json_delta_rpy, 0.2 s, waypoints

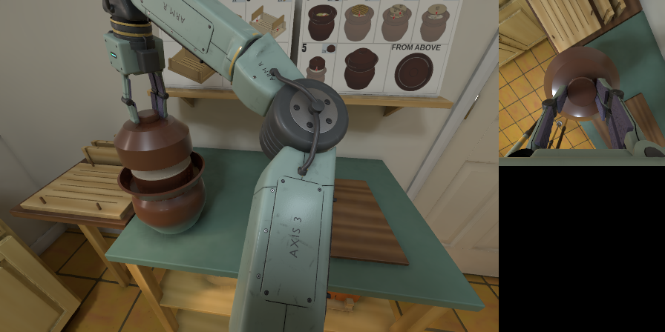R 744 95 349, 16 13 -98, 62 -78 0, 49. Base. Camera 242 -21 516, 80 -19 -57, -24 -97 0

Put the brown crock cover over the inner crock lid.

{"arm": {"position": {"x": -1.1, "y": 0.2, "z": 2.2}, "rotation": {"roll": 0.0, "pitch": -0.2, "yaw": 0.1}, "grip": 0.33}, "base": {"forward": -0.2, "left": 0.2, "turn_left": 0.0}}
